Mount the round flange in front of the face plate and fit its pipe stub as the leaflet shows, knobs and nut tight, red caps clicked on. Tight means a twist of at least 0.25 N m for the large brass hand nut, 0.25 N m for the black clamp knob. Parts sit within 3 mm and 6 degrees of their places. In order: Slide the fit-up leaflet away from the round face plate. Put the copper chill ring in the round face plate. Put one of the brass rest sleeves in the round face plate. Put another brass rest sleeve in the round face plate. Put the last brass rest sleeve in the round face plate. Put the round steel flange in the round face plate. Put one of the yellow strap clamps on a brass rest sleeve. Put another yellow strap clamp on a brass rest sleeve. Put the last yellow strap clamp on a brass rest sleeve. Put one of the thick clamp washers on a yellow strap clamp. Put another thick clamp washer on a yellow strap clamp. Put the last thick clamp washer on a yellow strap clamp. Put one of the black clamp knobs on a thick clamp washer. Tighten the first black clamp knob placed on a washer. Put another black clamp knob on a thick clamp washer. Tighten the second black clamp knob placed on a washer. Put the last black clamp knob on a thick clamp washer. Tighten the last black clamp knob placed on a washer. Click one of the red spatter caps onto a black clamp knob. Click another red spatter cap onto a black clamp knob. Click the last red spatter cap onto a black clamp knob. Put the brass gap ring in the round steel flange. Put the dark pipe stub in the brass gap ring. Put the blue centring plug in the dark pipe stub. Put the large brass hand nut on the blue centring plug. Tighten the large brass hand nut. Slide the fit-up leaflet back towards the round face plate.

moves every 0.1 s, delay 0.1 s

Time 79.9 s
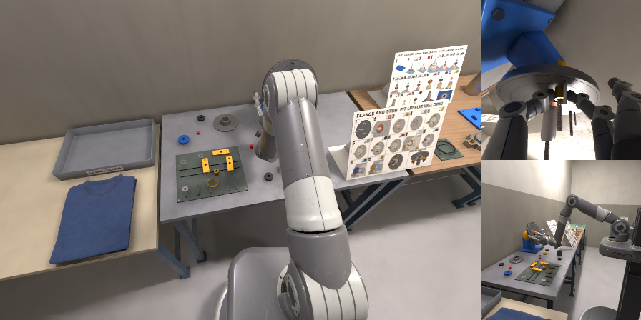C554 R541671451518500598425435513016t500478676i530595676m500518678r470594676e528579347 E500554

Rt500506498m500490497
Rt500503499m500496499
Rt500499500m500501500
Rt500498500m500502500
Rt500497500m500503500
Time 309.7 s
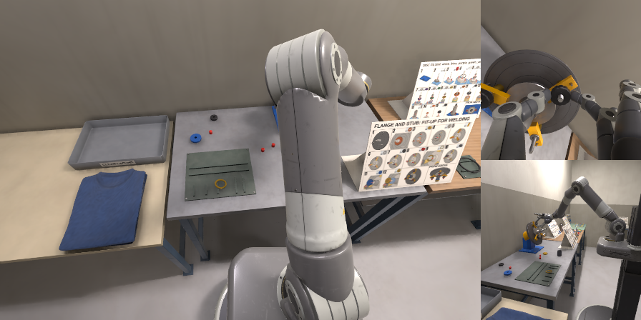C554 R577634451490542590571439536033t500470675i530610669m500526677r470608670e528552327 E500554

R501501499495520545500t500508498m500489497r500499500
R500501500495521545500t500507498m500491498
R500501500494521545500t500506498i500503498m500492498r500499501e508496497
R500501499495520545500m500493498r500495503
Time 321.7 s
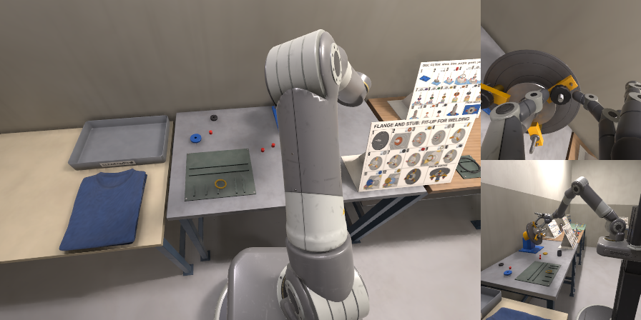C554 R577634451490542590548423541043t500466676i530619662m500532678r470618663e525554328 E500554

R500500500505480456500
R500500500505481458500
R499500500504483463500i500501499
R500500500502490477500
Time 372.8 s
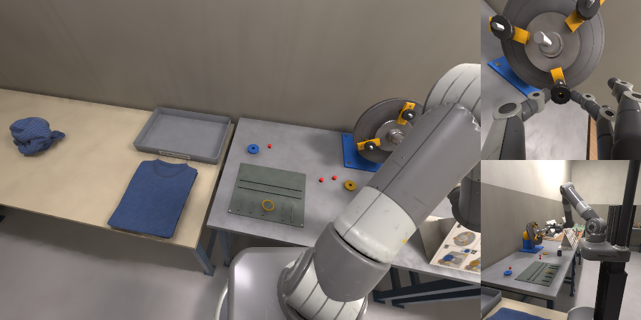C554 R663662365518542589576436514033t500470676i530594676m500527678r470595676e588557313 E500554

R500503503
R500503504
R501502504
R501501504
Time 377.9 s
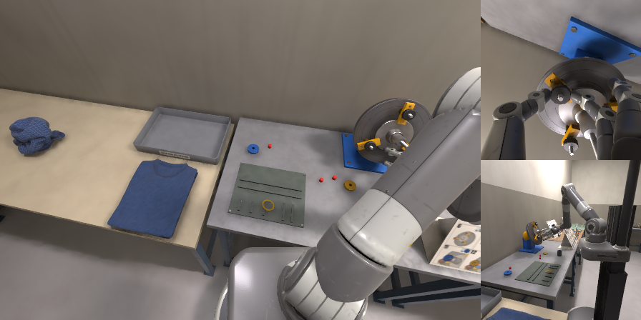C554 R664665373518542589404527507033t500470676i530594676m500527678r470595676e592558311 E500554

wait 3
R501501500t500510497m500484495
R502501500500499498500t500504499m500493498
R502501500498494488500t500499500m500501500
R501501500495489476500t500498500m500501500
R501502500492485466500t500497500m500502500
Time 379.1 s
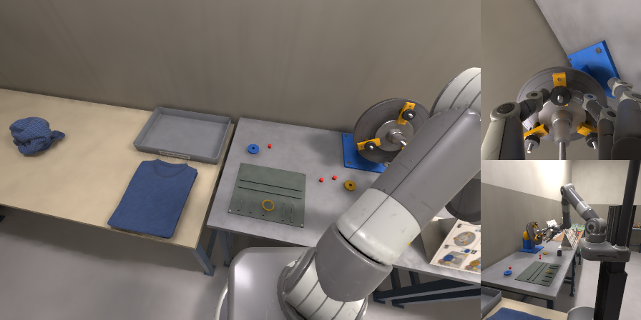C554 R665666373518543589451582471042t500466676i530596675m500532678r470597675e591558313 E500554

R499500500491481458500i500520488r500518489
R499501500491481458500r500515489
R500500500491480459500i500512491r500511491
R501500500491480459500i500508494r500508493
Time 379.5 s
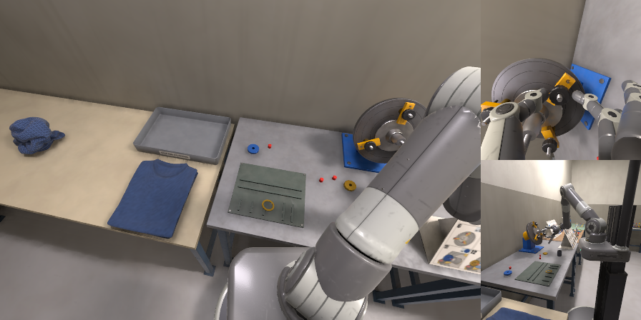C554 R665666373519543588512588455043t500465676i530615664m500532678r470615665e591558314 E500554

R501500500491480458500r500505496
R500500500491480458500i500503498
R500500500491480459500
R500500500491480459500
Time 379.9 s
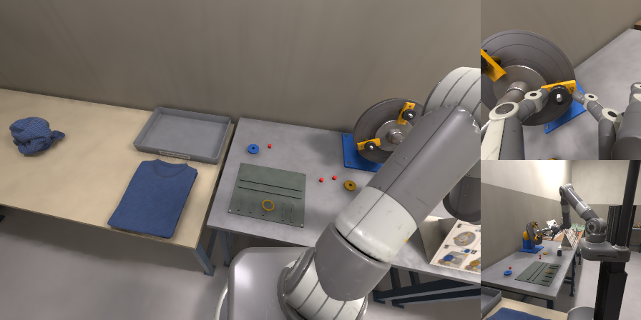C554 R665666373519542588580546461044t500465676i530624658m500532678r470624658e590559315 E500554

R500499500491480459500
R500499500491480459500
R499499500491480458500
R499500500491480458500
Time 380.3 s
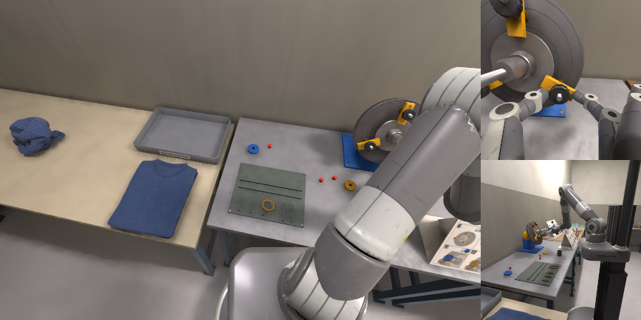C554 R665665373519542589598482488044t500465676i530624658m500532678r470624658e589560316 E500554

R500500500491480459500r500501499
R500500500491480459500i500500499e497503506
R500500500491480459500
R499500501491481461500i500501499
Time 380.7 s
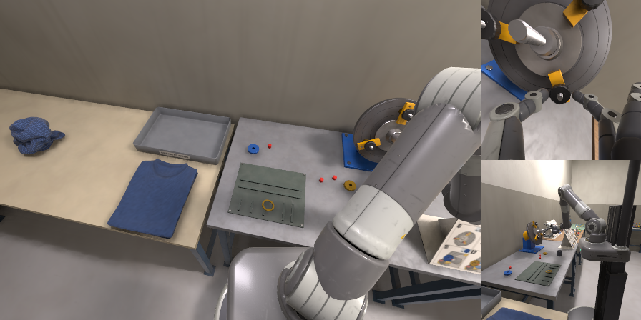C554 R665665373519542589572433517044t500465676i530623658m500532678r470624657e588560318 E500554

R500500500493485467500
R500500500497492483500
R500500500499498496500
hold
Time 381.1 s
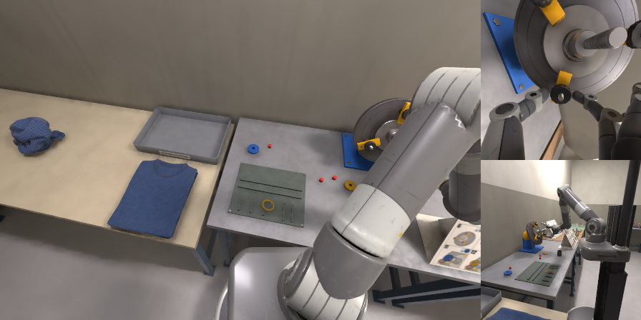C554 R665665373519542589529411536044t500465676i530625657m500532678r470625657e588561319 E500554

R499500500500500500500
R499500500
hold
Rt500505500m500495500
hold
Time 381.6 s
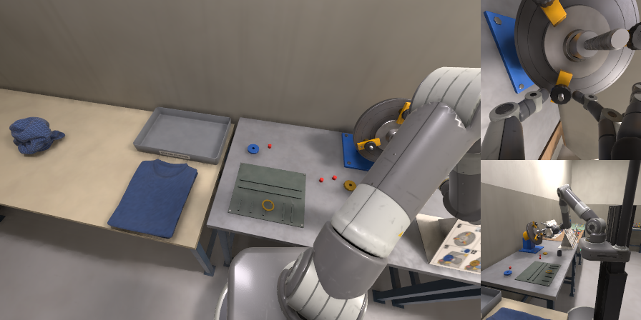C554 R665665373519542589529411536043t500465676i530625657m500532678r470625657e588561319 E500554

R500500500501502504500t500505500
R500500500503507515500t500504499i500499501m500493498r500498501
R500500500506512525500t500509497i500494505m500484495r500493506
R501500500508516534500t500513496i500493506m500478492r500493506
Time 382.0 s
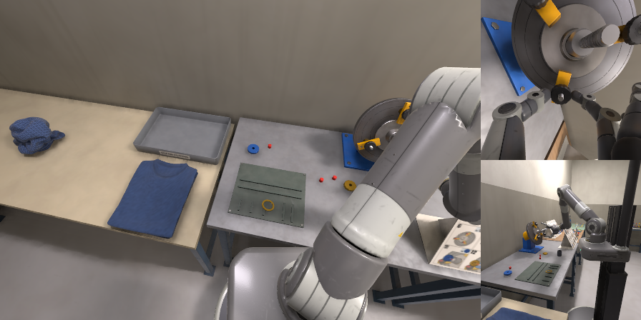C554 R665665373519542589540414533036t500469676i530624657m500529678r470624657e588561319 E500554

R501500499508519540500t500511497i500492506m500481494r500492506
R501500499509520542500t500512497i500492506r500492506
R500500499509520542500t500511497i500492506m500484495r500492505
R500500499509520541500t500510498i500492505m500486496r500492505
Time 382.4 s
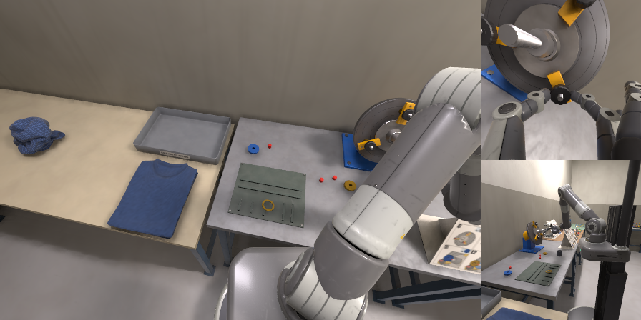C554 R665666373519542589590457501033t500470675i530614665m500527678r470613666e589560317 E500554

R501500499509520541500t500509498i500492505r500492505
R501500499509520542500i500492505m500487496r500492505
R501500499509520542500t500509498i500492505m500488497r500492504
R500500499509520541500t500508498i500492504m500490497r500492504
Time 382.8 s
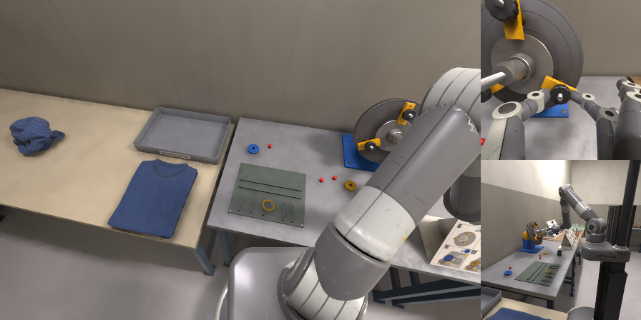C554 R665666373518542589596513474034t500469676i530606671m500526678r470605671e590560316 E500554

R500500500509520541500t500507498m500491498r500493504
R501500500509520542500t500506498i500496502m500493498r500495503
R501500499509520542500i500497501m500494498r500498501
R501501499509520541500t500506498i500499500r500501500
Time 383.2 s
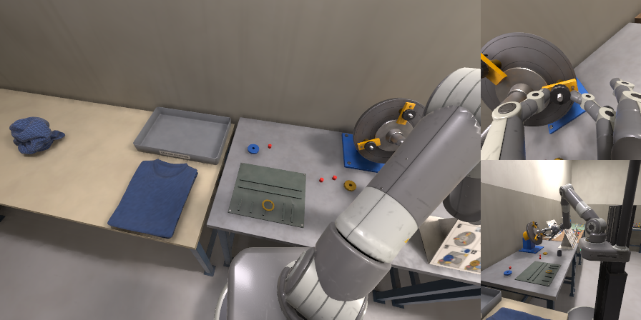C554 R665666373518542589548575455034t500469676i530597675m500526678r470596676e591559314 E500554

R501501500508521541500t500507498m500493498
R501500499508520542500t500509497m500490497r500500499
R500500499509520542500t500511497i500499500m500488496r500498500
R501501499509520542500i500499501m500487496e500500500
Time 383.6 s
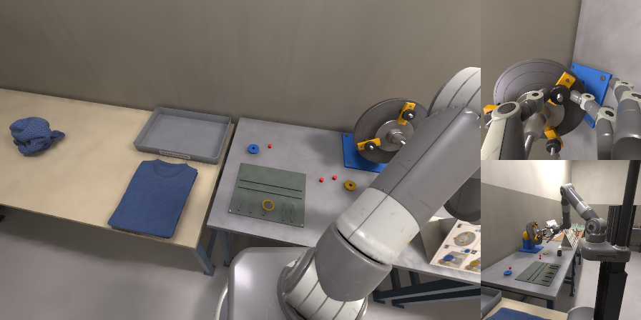C554 R665666373518542589479590461034t500469676i530596675m500526678r470596675e592558312 E500554

R501500499509520542500t500511497i500499501r500499501
R501500499509520542500
R501501499508520541500
R500501499508519538500
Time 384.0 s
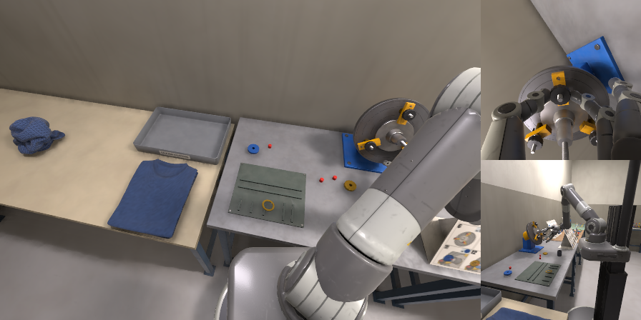C554 R664666373518542589426565485034t500469675i530595676m500526678r470595676e592558312 E500554

R500501499506515530500t500509498i500499500
R501501499503507515500
Rm500488497
Rt500508498
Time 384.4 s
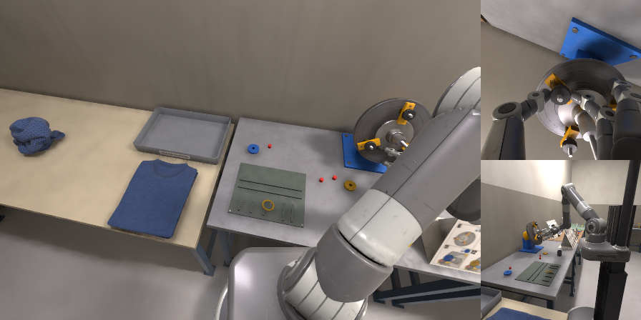C554 R664665373519542589404528507034t500470676i530594676m500527678r470595676e592557311 E500554

R500501499m500489497
R500500500500500500500t500507498
hold
hold
hold
R500500500
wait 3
R500501499t500505499m500492498
R500501499499499498500t500502499m500497499
R500501499497495488500t500499500m500501500
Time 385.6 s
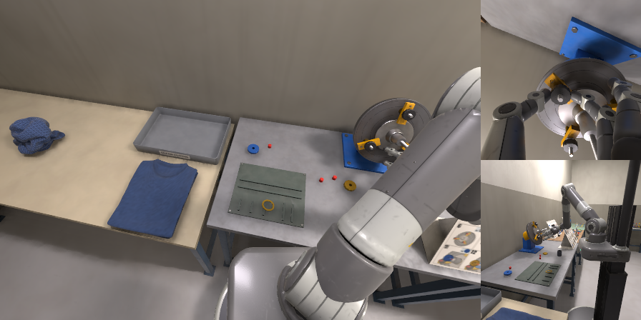C554 R664665373519542589404528507034t500470676i530594676m500527678r470595676e592557311 E500554

R500502499495489476500t500498500m500502500
R500501500493484467500t500497500m500503500
R500500501491481461500t500497500m500503500
R500500501491480459500
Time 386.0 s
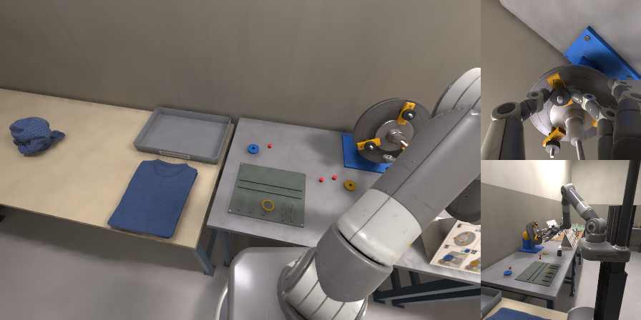C554 R664666373519542589424563486040t500467676i530594676m500530678r470595676e591558312 E500554

R500500500491480458500i500502499m500502500r500502499
R501500499491480458500i500515492r500515492
R500500500491480458500i500520489r500517491
R500500500491480459500i500520488r500516490
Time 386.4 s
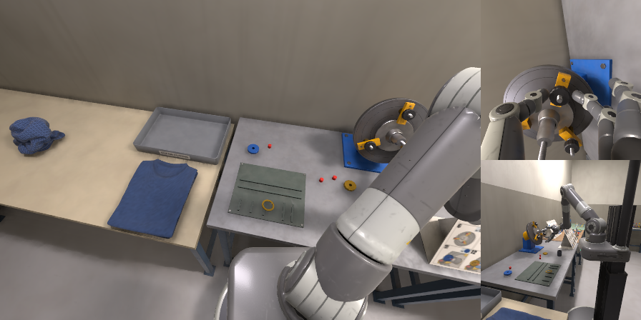C554 R665666373519543588485590460044t500465676i530603672m500532678r470603672e591559313 E500554

R500500500491480459500i500515490r500515489
R500500500492480458500i500509493
R500500500492480458500
R500500500491480459500i500502498r500504497
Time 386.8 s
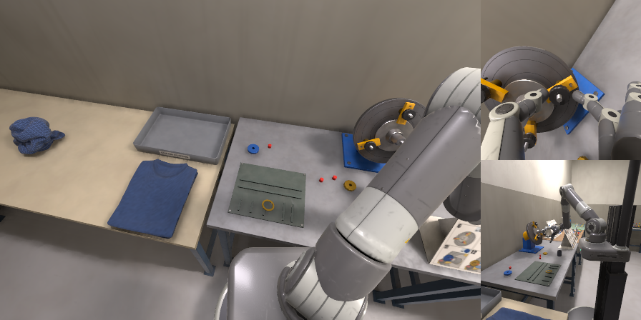C554 R665666373519542589546576454044t500465676i530622660m500532678r470619661e591559314 E500554

R500499500491480459500i500503498
R500499500491480458500i500503497
R501499500491480458500i500504496r500501499
R500499500491480458500e497502506
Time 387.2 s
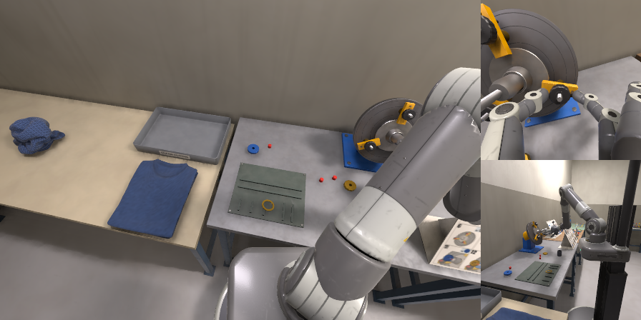C554 R665666373519542589595515473044t500465676i530621660m500532678r470623658e590560316 E500554

R500499500491480459500r500501499
R499500500491480459500
R500500499491480458500i500501499
R500500500491480458500
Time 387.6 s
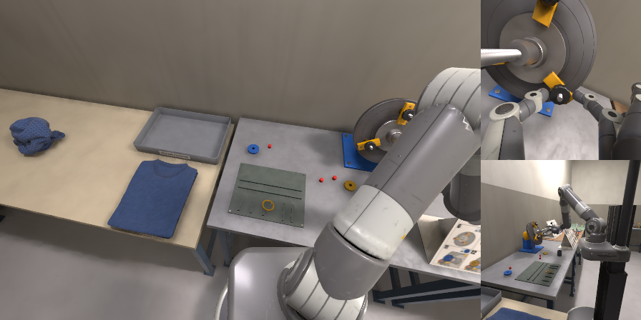C554 R665666373519543589587452505044t500465676i530624657m500532678r470624657e589560317 E500554

R499500501491481459500
R499500501492482462500
R500500500493484468500
R500500499496491482500
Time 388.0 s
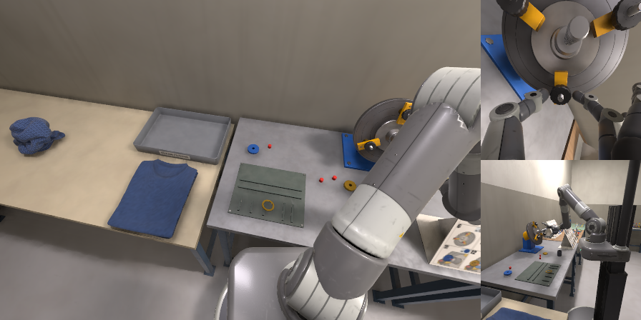C554 R665666373519542589539414533044t500465676i530625657m500532678r470624657e588561319 E500554

hold
hold
hold
Rt500505500m500495500
R500500500501502503500
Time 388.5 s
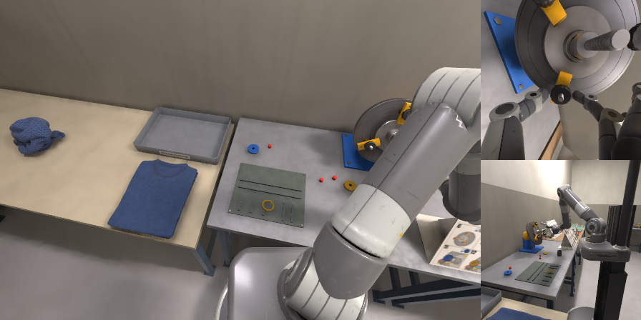C554 R665666373519542589529411536044t500465676i530625657m500532678r470624657e588561319 E500554

R500500500503506512500t500505500
R501500500505511523500t500506498i500498502m500490497r500498502
R501500499507516533500t500511497i500494505m500481494r500493506
R500500500508519539500t500513496i500493506m500479493
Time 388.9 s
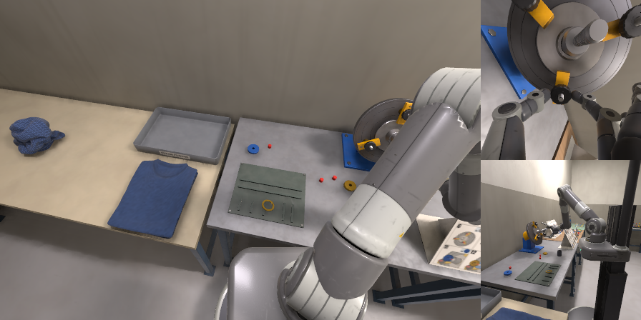C554 R665666373519542589554420526035t500469676i530624658m500528678r470623658e589561318 E500554

R500500499509520541500t500512497i500492506m500482494r500492506
R500499499510520542500i500492506r500492506
R500499499509520542500t500511497i500492506m500484495r500492506
R500499499509520541500t500510498i500492505m500486496r500492505
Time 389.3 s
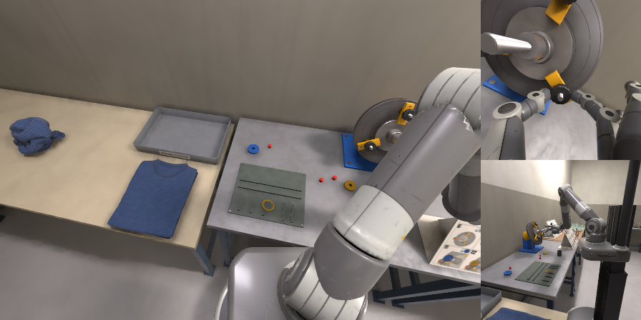C554 R665666373519542589595469494034t500469676i530614665m500527678r470613666e589560316 E500554

R501500499509520541500t500509497i500492505m500487496r500492505e501501499
R501500499510520542500t500509498i500492505m500488497r500493504
R501500500509520542500t500508498i500492505m500490497r500492504
R501500500509520541500i500492504
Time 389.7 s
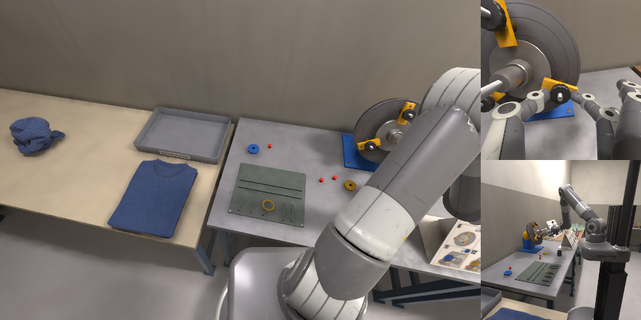C554 R665666373519542589587534465034t500469676i530604672m500526678r470604672e590559315 E500554

R501500500509520541500i500493503m500491497r500494503
R501500499509520542500t500508498i500494503r500494502
R501500499509520542500
R501500499509521542500
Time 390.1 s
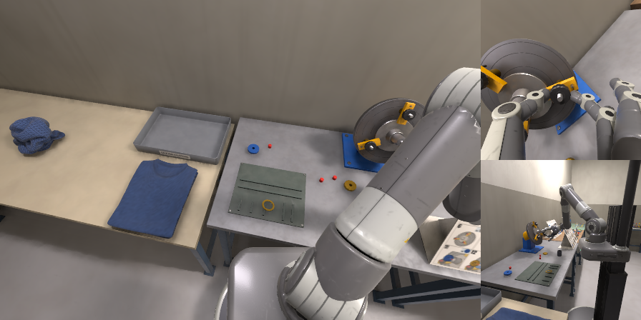C554 R664666373518542589535581454035t500469676i530596676m500527678r470595676e591559314 E500554

R501500499509520541500
R501500499509520541500
R501501499508520542500t500509498m500489497
R501501499508520542500
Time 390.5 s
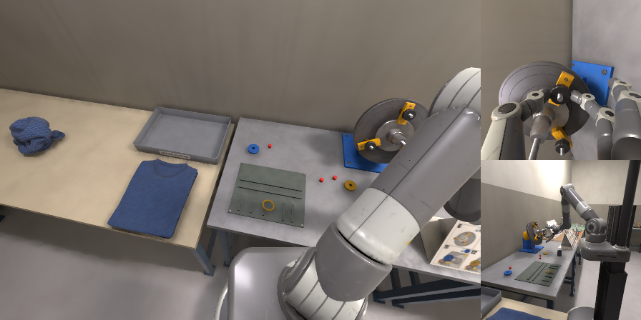C554 R664666373519542589465587466035t500469676i530595677m500527678r470594676e591558312 E500554

R501501499509520542500
R501501499509520541500
R501501499508519539500
R501501498506516533500t500508498m500490497
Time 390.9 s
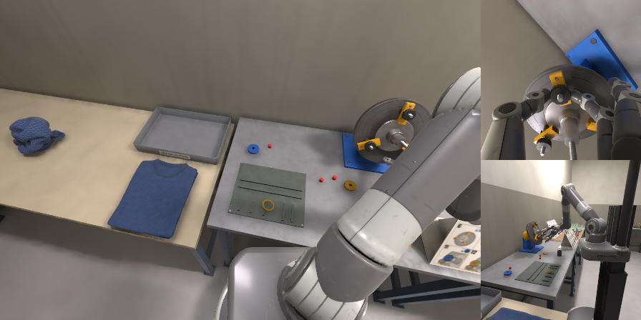C554 R664665373519542589413550495035t500469676i530595677m500527678r470594676e592557311 E500554

R501502498503508518500t500507498
R500502498501502505500m500491497
hold
Rm500489497
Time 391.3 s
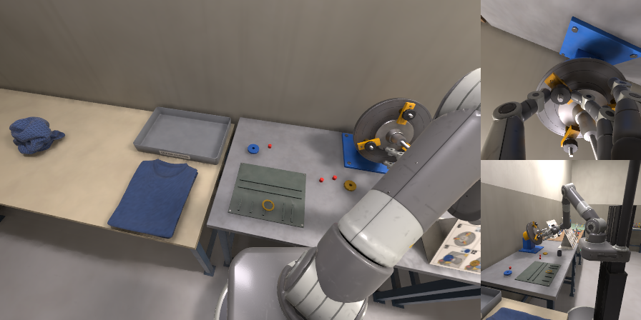C554 R664665373519542589404528507035t500469676i530595677m500528678r470594676e592557311 E500554

R500500500500500500500
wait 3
R500501499t500506498m500492498
R500502498499499498500t500502499m500497499
R500502498497495488500t500499500m500501500
R500502498494489476500t500498500m500502500
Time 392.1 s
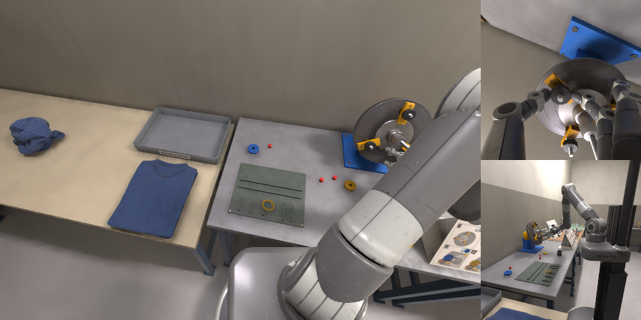C554 R664665373519542589405531505036t500469676i530595677m500528678r470594676e592557311 E500554

R500501499492484467500t500497500m500503500
R500500500491481461500t500497500m500503500
R500500501491480459500i500504498m500503500r500504498
R500500501491480458500
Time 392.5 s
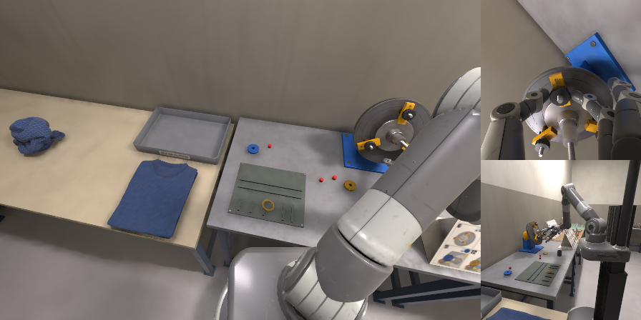C554 R665666373519543588436574478042t500466676i530595677m500531678r470594676e592558312 E500554

R500500501491480458500i500513493r500512494
R500500500491480458500i500517490r500518490
R501500500491480458500i500516490r500516491
R501500500491480459500i500515489r500516489
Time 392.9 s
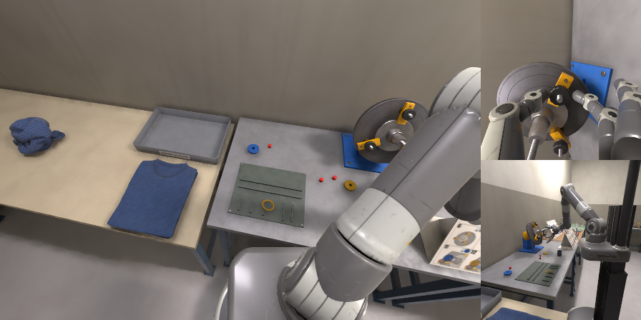C554 R665666373519543588503590456044t500465676i530610668m500533678r470610668e591558313 E500554

R500500500491480459500i500511491
R500500500491480459500r500507494
R500500500491480459500i500504497r500504497
R500499500491480458500
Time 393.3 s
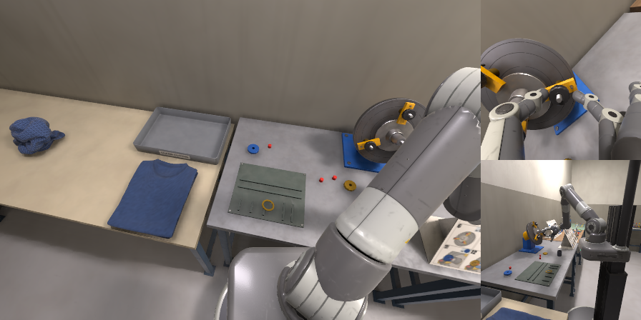C554 R665666373519543588561566455044t500465676i530622659m500533678r470621659e591559314 E500554

R500499500492480458500
R500499500491480459500
R500500499491480459500
R500499500491480458500i500501499r500500499
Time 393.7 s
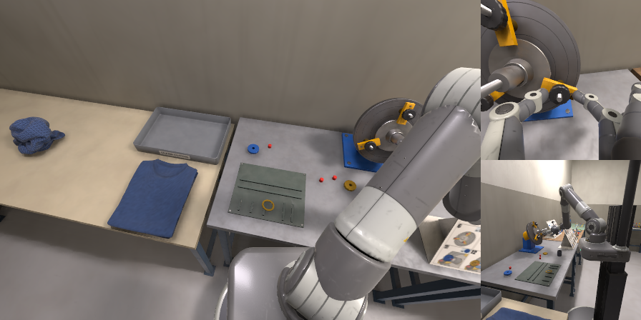C554 R665666373519543588598499480045t500465676i530624658m500533678r470624658e590559315 E500554

R500500500491480458500
R499499500491480459500r500501499
R499499500491480459500
R499500500491480459500
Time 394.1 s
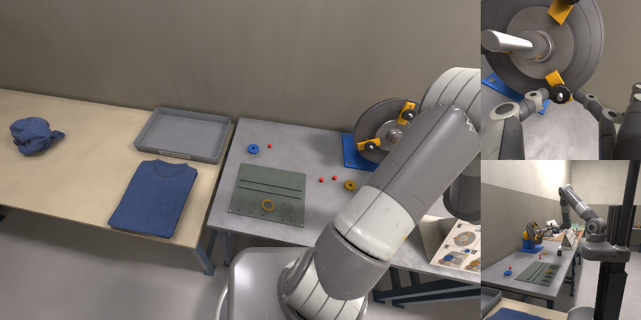C554 R665665373519542589578439513045t500465676i530625657m500533678r470625657e589560317 E500554

R500500500491481461500e497503506
R500500500493485468500
R499500501497492482500
R500500500499498495500
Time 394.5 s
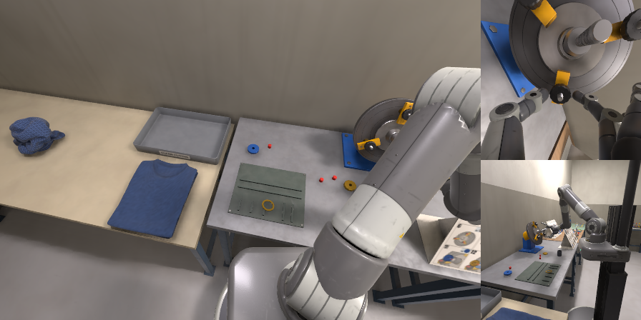C554 R665665373519542589530412536045t500465676i530625657m500533678r470625657e588561318 E500554

hold
hold
Rt500505500m500495500
R500500499501501503500
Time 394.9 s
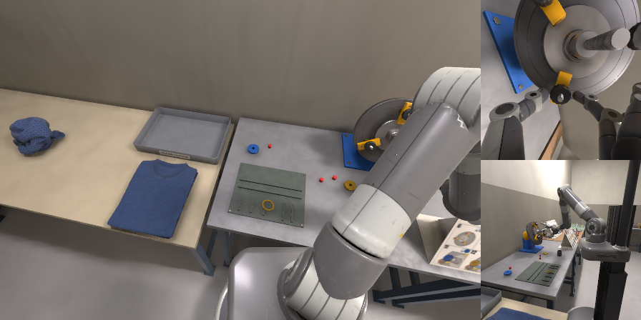C554 R665665373519542589529411536043t500466676i530625657m500532678r470625657e588561318 E500554

R500500499503506512500t500505500
R500500500505511523500t500506498i500497502m500490497r500498502
R500500500507515533500t500513496i500493506m500480493r500493506
R500500500508519539500t500515495i500493506m500478492r500493506
